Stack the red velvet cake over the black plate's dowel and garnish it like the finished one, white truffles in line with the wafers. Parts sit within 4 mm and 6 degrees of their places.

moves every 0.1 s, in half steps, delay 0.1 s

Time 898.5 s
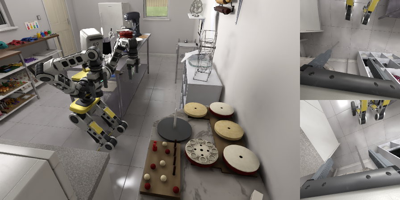C531 R433610452500600500531500595110e365579453 L475614517500600500531500595110e447575582

hold
R500494500 L500494500
R500482500e500482500 L500482500e500482500
R500466500e500464500 L500466500e500464500
R500454500e500454500 L500452500e500456500
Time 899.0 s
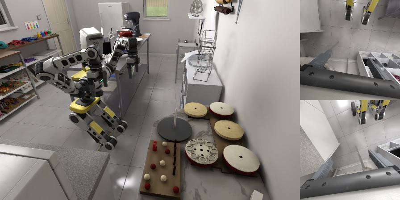C531 R433606452500600500531500595110e365576453 L475609517500600500531500595110e447571582

R500450500e501454501 L500450500e500458497
R500450500e501456501 L500452500e500458497
R500456500e501458501 L500456500e499458499
R500462500e500460500 L500460500e500458500
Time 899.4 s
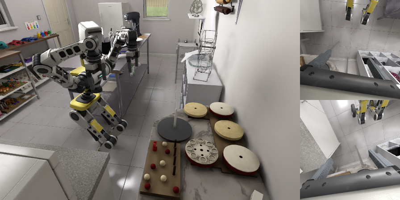C531 R433595452500600500531500595110e365566454 L475599517500600500531500595110e447562581

R500468500e497462497 L500468500e501458504
R500480500e496472496 L500482500e501466504
hold
hold
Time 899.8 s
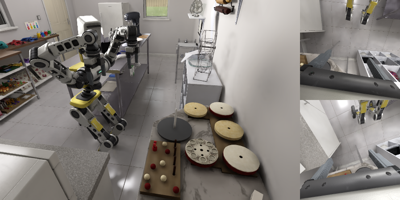C531 R433591453500600500531500595110e365560453 L475594517500600500531500595110e447555582

hold
hold
R500500500500500500460 L500500503500498500460
R500500500500500500460 L506504511500486500460
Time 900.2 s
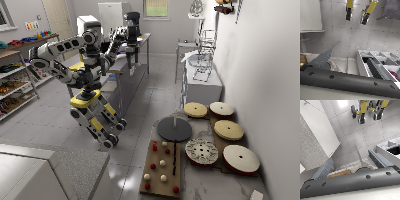C531 R433591452500600500531500595102e365560453 L475595517500600500530500595110e447555582

R500500500500500500460 L509508523500470500460
R500500500500500500460 L511510531500460500460e509494534
R500500500500500500460 L514512537500454500460e513496538
R500500500500500500463 L519514541500450500460e519498544
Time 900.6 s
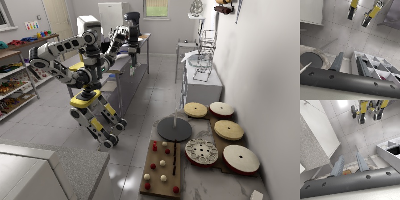C531 R433591452500600500531500595029e365560453 L477596523500600500508500600031e448554586

L519514544500446500500e514498545
L519516547500442500500e514500548
L520518548500438500500e516502549
L522518552500434500500e517504551
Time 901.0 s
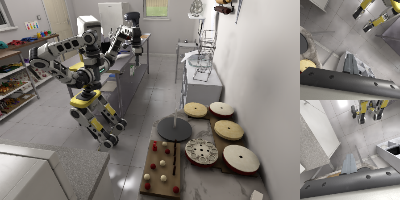C531 R433591452500600500531500595000e365560453 L481600532500600500467500594000e451554596

L522518555500430500500e516508552
L523518554499428499500e514510554
L523520554499428496500e519514558
L526520554496428490500e516516564
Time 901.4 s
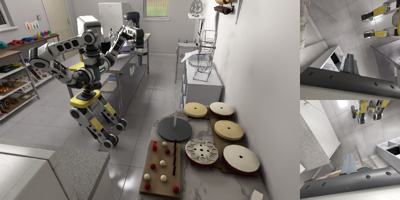C531 R433591452500600500531500595000e365560453 L487604545502600499420502560000e456556611

L526520554493426487500e507516566
L526516551487424485500e503518568
L526516548484426482500e503522568
L526516548482428482500e499522566
